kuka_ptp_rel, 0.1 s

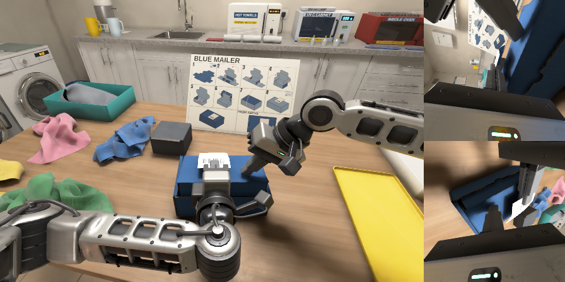R joints 81 46 -84 104 92 -60 58, 471 -82 932, 16 51 -84, -1 86 52, 0. L joints 56 15 -92 113 -26 -100 -2, 472 -6 943, 99 2 -16, -16 0 -99, 0. Torso joints 384. Base. Camera 127 -1 1272, 80 0 -59, 0 -100 0

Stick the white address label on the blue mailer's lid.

R: PTP_REL {A1 -1.12, A2 -0.06, A3 -0.34, A4 -0.30, A5 -0.82, A6 1.00, A7 -0.30}
L: GRIP(0.0)
